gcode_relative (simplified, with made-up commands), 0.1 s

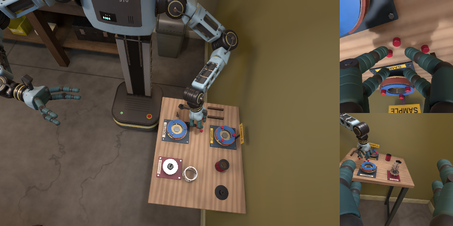R 532 -101 307, 15 99 -7, 95 -12 29, 112, tips 19 -66 131, 19 66 131, -19 66 131, -19 -66 131. L 420 429 55, 12 34 -93, -94 33 0, 22, tips 18 19 131, 19 -19 131, -19 -18 131, -19 19 131. Base. Camera 803 239 906, -44 4 -90, -10 99 9

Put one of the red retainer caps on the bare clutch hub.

T2 G91 G1 X0.7 Y1.1 Z-2.1 A0.2 B-0.1 C-0.6 S21.6
